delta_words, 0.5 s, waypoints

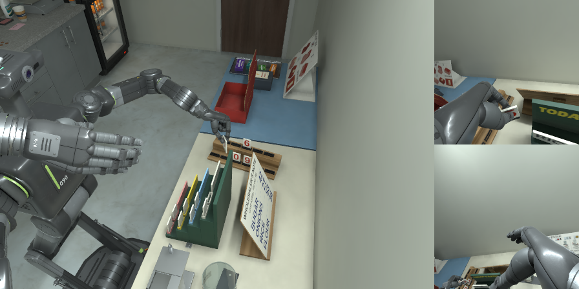R -199 376 411, 40 60 70, 88 -3 -48, 96, tips 15 -12 123, 21 106 124, 4 106 125, -13 107 122, -28 104 102. L 18 809 858, 21 91 -35, -92 7 -38, 0, tips 15 -38 125, 17 -54 126, 6 -45 64, -10 -41 58, -22 -41 52. Base. Camera 1106, -1 70 72, 100 1 0

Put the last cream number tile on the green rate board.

R right 1 near 1 tipaway 0 L left 39 up 30 near 102 cw 22 tipright 1t500492498i501508498m500501501r501501501l501501500 B500499500
